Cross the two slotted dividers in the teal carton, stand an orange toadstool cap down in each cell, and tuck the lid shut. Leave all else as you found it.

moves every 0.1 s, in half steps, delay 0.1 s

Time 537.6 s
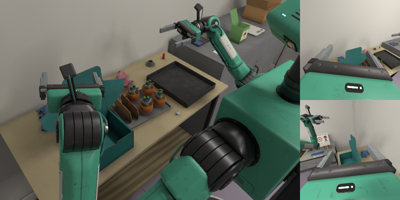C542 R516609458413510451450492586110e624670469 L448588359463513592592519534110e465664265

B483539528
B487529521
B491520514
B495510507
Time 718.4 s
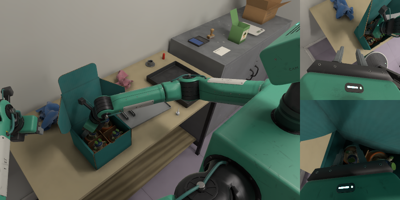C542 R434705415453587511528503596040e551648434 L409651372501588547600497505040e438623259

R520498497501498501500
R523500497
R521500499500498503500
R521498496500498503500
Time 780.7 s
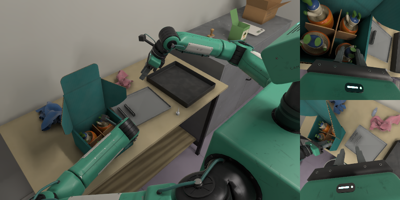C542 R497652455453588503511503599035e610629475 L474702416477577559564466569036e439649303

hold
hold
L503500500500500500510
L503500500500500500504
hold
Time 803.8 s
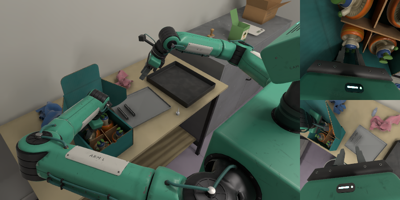C542 R497652455453588503511503599035e610629475 L436703411464593494561519423030e438619328

hold
L501498499500500500500
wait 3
L504496501
L507492501497502500500
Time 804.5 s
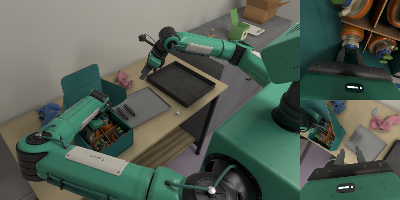C542 R497652455453588503511503599035e610629475 L436703411464593494561519423030e438619328

L510490504
L511490509497502500500
L513490510496502501500
L511490509496504501500
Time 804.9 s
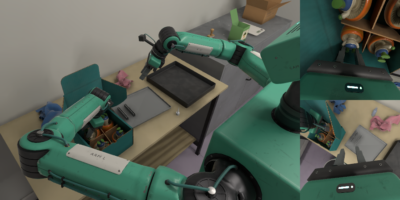C542 R497652455453588503511503599035e610629475 L437702413464593493560517422030e439618331

L508492503493504501500
L503494497492504503509
L499496493491504506500
L497496492490504507509
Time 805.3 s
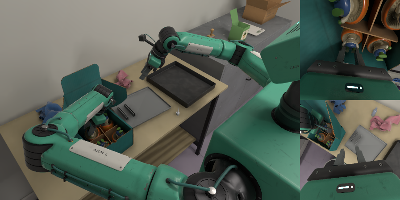C542 R497652455453588503511503599035e610629475 L438700414462592489557514419029e440617334

L496496493490506507500
L496496493490506507500
L497496492490504507500
L497496492490504507500
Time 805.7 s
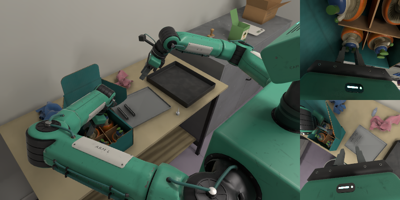C542 R497652455453588503511503599035e610629475 L437700412456588484553511416029e441616337

L497496492490504507500
L499498493493504507500
L499498493494504506500
L499498493494502503500
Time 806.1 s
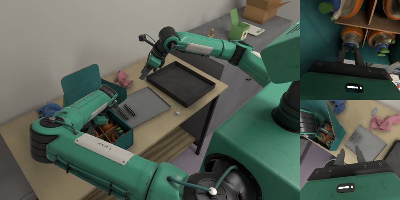C542 R497652455453588503511503599035e610629475 L437700411451585480550508414029e442616338

hold
hold
hold
L501496499
L500494500
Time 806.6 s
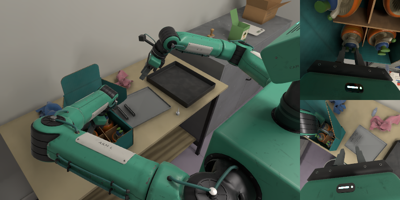C542 R497652455453588503511503599035e610629475 L436700411451584478550507414029e442616339

L500494500500502503500
L499494499499500504500
L500494497497500506500
L499496496496500507500
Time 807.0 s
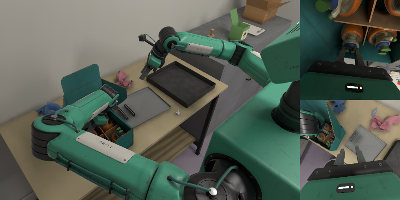C542 R497652455453588503511503599035e610629475 L436699411448582477549507413029e443615340

L497498494496500507500
L497498494494500506500
L499498496496500504500
L500498497499500504500
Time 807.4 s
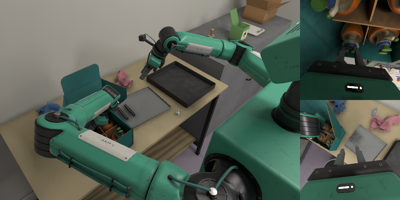C542 R497652455453588503511503599035e610629475 L435699410445579474549506413029e444615342

hold
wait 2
L501500499
hold
L503502497
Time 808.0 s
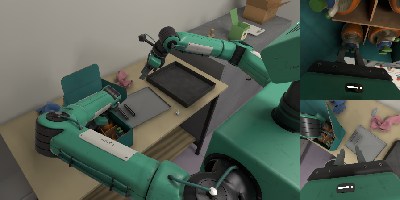C542 R497652455453588503511503599035e610629475 L435699410444579474549507413029e444615342

hold
hold
hold
hold
L501500499500500500510
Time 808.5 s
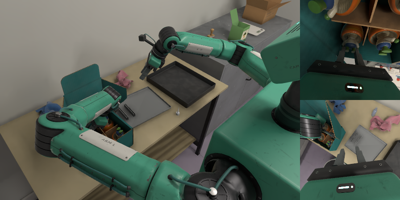C542 R497652455453588503511503599035e610629475 L435699410444579474549507413029e444616342

L501500499500500500505
hold
hold
L500498497500500500506
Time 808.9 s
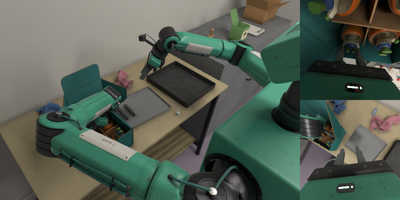C542 R497652455453588503511503599035e610629475 L435700410444579474549507413034e444616342

hold
hold
hold
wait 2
L501496499500500500504
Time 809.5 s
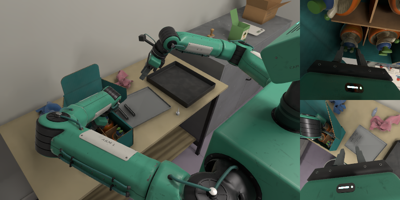C542 R497652455453588503511503599035e610629475 L435700410444579474549506413040e444616342

hold
L501498499
hold
L501498499500500500505
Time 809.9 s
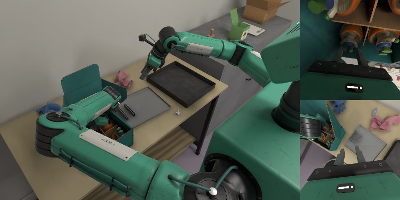C542 R497652455453588503511503599035e610629475 L435700410444579474549506413044e444616342

hold
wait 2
L506492500
L510486501
L514482503
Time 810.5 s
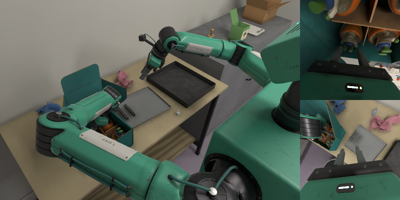C542 R497652455453588503511503599035e610629475 L436699410444579474549506413049e444615342

L516480501
L520476497
L523474494501498499497
L523482494510496490500
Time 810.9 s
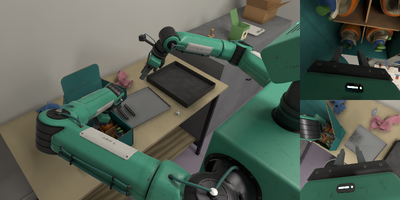C542 R497652455453588503511503599035e610629475 L440694411444579474549507413048e444613342

L521490496518496482500
L520494497526494477500e479496459
L520496497527492476496e479502453
L521494499527494476500
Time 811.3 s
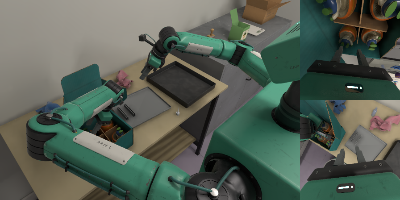C542 R497652455453588503511503599035e610629475 L444692410456589485554512416042e440612333

L521496499526494475500
L521498499526492475500
L518498499526490477496
L517496497523482483500
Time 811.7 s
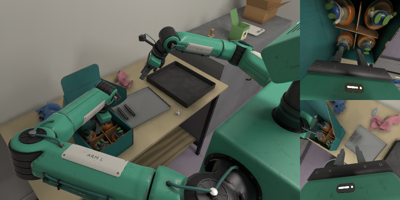C542 R497652455453588503511503599035e610629475 L449692410474597501561517423038e436615322

L516498499518472487496
L514498500517468489500
L514498500516468490500
L513500499514468489500
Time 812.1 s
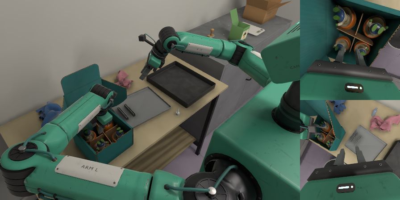C542 R497652455453588503511503599035e610629475 L452692410483598510577520440034e434618316

L513500499514468489496
L514500500516468490500
L513500501516468490496
L510498501516470490500
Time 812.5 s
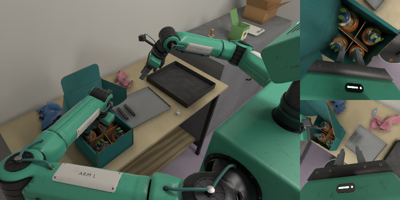C542 R497652455453588503511503599035e610629475 L454692411487598518591519463026e434621312

L508498503516470490500
L506500506514468492500
L503500506511466492496e500506497
L503498506509464494500
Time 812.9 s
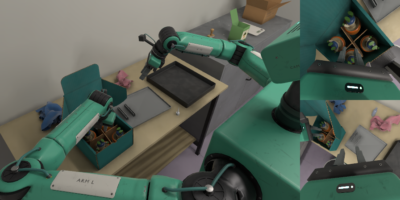C542 R497652455453588503511503599035e610629475 L456692412489596525598515488022e434623310

L501498507506464494500
L500498508506466494500
L496498510506464494496
L494498511506464494500
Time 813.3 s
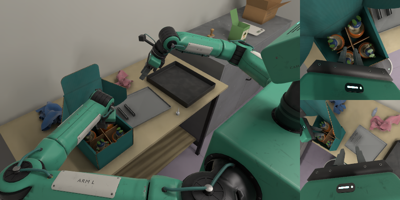C542 R497652455453588503511503599035e610629475 L455692414486595527598510515018e434625311

L494498511506464494500
L494498511507464496500
L496500510507464496496
L497502508506466494500
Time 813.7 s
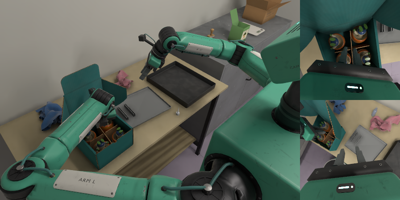C542 R497652455453588503511503599035e610629475 L454692416483595527591504542014e435627313

L496506507504470496500
L496516507503482497500
L499528504
L500532503501498501500
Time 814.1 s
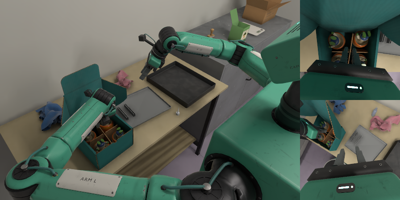C542 R497652455453588503511503599035e610629475 L453695418481595526582500558014e436630315

L500530500
L500518497
hold
L501498499
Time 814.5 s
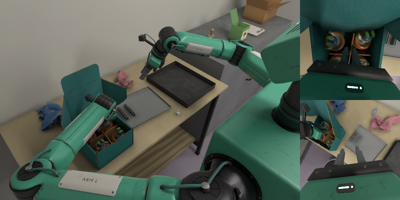C542 R497652455453588503511503599035e610629475 L452701419480594526581501558014e436633316

Le500494506
hold
hold
L504506501
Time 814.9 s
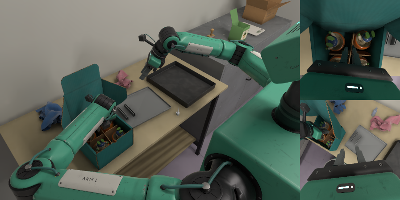C542 R497652455453588503511503599035e610629475 L452701419480594527581501558014e436632316

L506514503
L504516504499500499500
L504516504
L503514503
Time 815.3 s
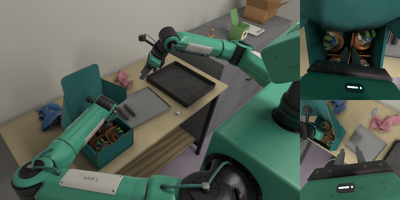C542 R497652455453588503511503599035e610629475 L453704420481595526581500558014e437634318

L503514500
L501512499
L500512497
L500508497
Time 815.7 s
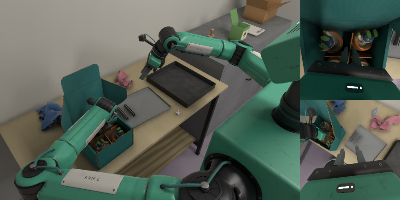C542 R497652455453588503511503599035e610629475 L453707420481595526581500558014e437635318

L501502499
hold
L501496499500500500496
hold
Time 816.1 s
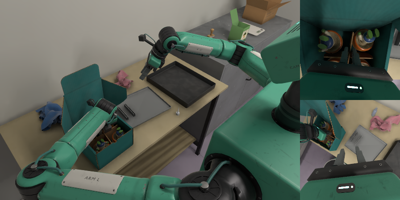C542 R497652455453588503511503599035e610629475 L453708420481595526581500558014e438635318

hold
hold
hold
L501498499501500501497
